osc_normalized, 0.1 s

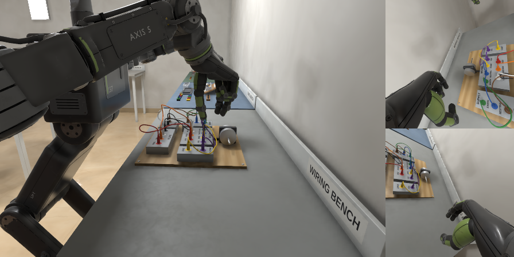R 409 -218 263, 1 0 -100, 69 72 1, 40, tips 15 19 124, 24 75 125, 6 74 125, -10 40 66, -21 39 60. L 412 441 264, 1 -1 -100, -69 72 -1, 24, tips 16 -20 106, 17 -75 108, 6 -44 74, -10 -40 66, -21 -39 59. Base. Camera 400 -747 407, -7 94 -33, 100 7 0

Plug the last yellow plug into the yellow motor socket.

[0.007, -0.044, 0.008, 0.002, 0.006, -0.006, 0.16, 0.000, 0.000, 0.000, 0.000, 0.000, 0.000, 0.000, 0.000, 0.000, 0.000, 0.000, 0.000, 0.000, 0.000, 0.000, 0.000, 0.000, 0.000, 0.000, 0.000, 0.000, 0.48, 0.000, 0.000, 0.000, 0.000, 0.000, 0.000, 0.000, 0.000, 0.000, 0.000, 0.000, 0.000, 0.000, 0.000, 0.000, 0.000, 0.000, 0.000]
